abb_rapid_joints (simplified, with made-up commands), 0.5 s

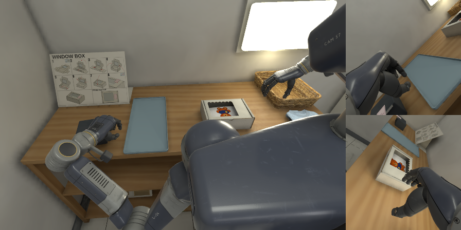R joints 53 84 -64 78 113 -89 -51, 501 -210 943, 1 9 -100, 18 98 9, 76, tips 15 1 125, 21 92 126, 4 92 125, -12 93 121, -27 92 108. L joints 102 43 -33 94 97 -94 -54, 348 494 916, 54 -17 -83, -75 34 -56, 6, tips 16 -30 123, 16 -58 124, 6 -43 74, -10 -40 65, -21 -39 59. Torso joints 435. Base. Camera -138 299 1400, 76 -3 -65, -6 -100 -2
T_ROB_R: MoveAbsJ [53.4,83.9,-64.3,78.4,113.1,-88.6,-51.4], v10, fine, tool0;
T_ROB_R: g_MoveTo 75.6;
T_ROB_R: Set_thumb [14.8,1.4,124.9];
T_ROB_R: Set_index [20.9,92.1,125.6];
T_ROB_R: Set_middle [4.1,92.1,125.1];
T_ROB_R: Set_ring [-12.1,92.7,121.4];
T_ROB_R: Set_little [-27.3,92.4,108.1];
T_ROB_L: MoveAbsJ [102.1,43.2,-33.1,93.6,97.4,-93.5,-53.8], v10, fine, tool0;
T_ROB_L: g_MoveTo 5.9;
T_ROB_L: Set_thumb [15.6,-29.8,123.1];
T_ROB_L: Set_index [16.2,-58.2,123.8];
T_ROB_L: Set_middle [6.2,-43.2,73.8];
T_ROB_L: Set_ring [-10.2,-40.1,65.1];
T_ROB_L: Set_little [-21.1,-39.1,59.3];
Set_torso [434.9];
Set_base [0.0,0.0,0.0];

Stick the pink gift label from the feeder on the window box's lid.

T_ROB_R: g_MoveTo 75.3;
T_ROB_R: Set_thumb [14.9,1.2,124.9];
T_ROB_R: Set_index [20.9,92.0,124.8];
T_ROB_R: Set_middle [4.2,91.5,125.1];
T_ROB_R: Set_ring [-12.1,92.6,121.4];
T_ROB_R: Set_little [-27.9,94.4,107.1];
T_ROB_L: MoveAbsJ [94.9,40.0,-7.2,89.0,80.2,-95.5,-52.3], v300, fine, tool0;
T_ROB_L: g_MoveTo 9.9;
T_ROB_L: Set_thumb [15.2,-29.0,124.1];
T_ROB_L: Set_index [14.7,-64.5,125.5];
T_ROB_L: Set_middle [6.2,-43.5,73.9];
T_ROB_L: Set_ring [-10.1,-40.1,65.5];
T_ROB_L: Set_little [-21.4,-39.2,59.0];
